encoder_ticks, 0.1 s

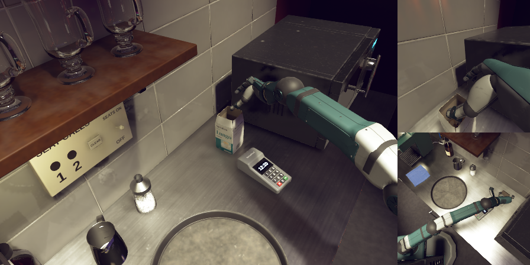R joints 71 52 37 31 57, 370 -787 207, 65 -34 -68, -39 -92 8, 49, tips 15 3 124, 15 91 125, 7 42 72. Torso joints 532. Camera 570 9 743, -6 -77 -64, -99 14 -7
2855,2642,2467,2400,2698,49,15,3,124,15,91,125,7,42,72,532

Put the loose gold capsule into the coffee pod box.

2861,2601,2470,2437,2698,49,15,3,124,15,91,125,7,43,74,532
